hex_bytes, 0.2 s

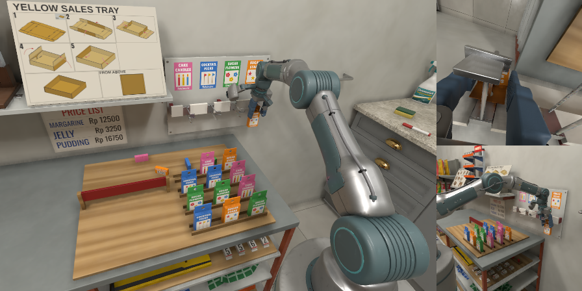R 203 546 1070, -9 97 24, -94 0 -35, 54. Base. Camera 1507, 4 57 82, 100 -7 0

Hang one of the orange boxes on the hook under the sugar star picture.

7F78008097FD80980149F800800800
